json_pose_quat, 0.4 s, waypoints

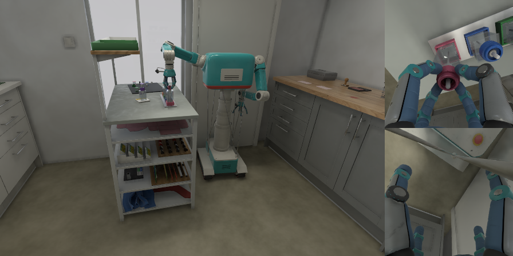R 130 -214 579, -1 0 -100, 98 -21 -1, 126, tips 0 -73 123, 72 0 123, 0 72 123, -72 0 123. L -391 533 991, 0 0 -100, 86 51 0, 29, tips 0 21 122, 22 0 123, 0 -21 122, -20 0 123. Base. Camera -1876 575 1356, 90 -13 -42, -13 -99 2
{"right": {"position": [0.130, -0.214, 0.579], "rotation": [0.002, -0.778, -0.629, 0.004], "gripper": 0.126, "thumb": [0.000, -0.073, 0.123], "index": [0.072, 0.000, 0.123], "middle": [0.000, 0.072, 0.123], "ring": [-0.072, 0.000, 0.123]}, "left": {"position": [-0.391, 0.533, 0.991], "rotation": [0.002, -0.492, -0.870, 0.001], "gripper": 0.029, "thumb": [0.000, 0.021, 0.122], "index": [0.022, 0.000, 0.123], "middle": [0.000, -0.021, 0.122], "ring": [-0.020, 0.000, 0.123]}, "base": [0.000, 0.000, 0.000]}

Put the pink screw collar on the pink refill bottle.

{"left": {"position": [-0.392, 0.532, 0.990], "rotation": [0.001, -0.161, -0.987, 0.002], "gripper": 0.035, "thumb": [0.000, 0.024, 0.122], "index": [0.025, 0.000, 0.123], "middle": [0.000, -0.024, 0.122], "ring": [-0.023, 0.000, 0.123]}}
